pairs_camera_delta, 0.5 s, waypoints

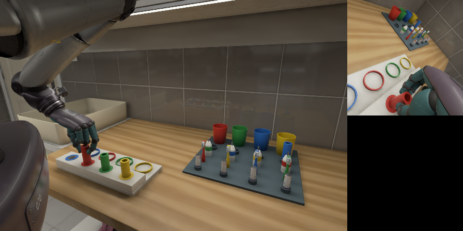R -269 101 606, 8 96 26, 100 -6 -7, 16, tips 15 30 124, 20 61 125, 4 61 126, -10 40 66, -21 39 59. Base. Camera 351, -3 -96 -29

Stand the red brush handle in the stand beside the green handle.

position x=+0 y=+11 z=+3 grip=-15 thumb thumb_x=+0 thumb_y=+7 thumb_z=-2 index index_x=+0 index_y=-5 index_z=-1 middle middle_x=+0 middle_y=-3 middle_z=-1 ring ring_x=+0 ring_y=+0 ring_z=+1 little little_x=+1 little_y=+0 little_z=+1 | base forward=+0 left=+0 turn_left=+0.0
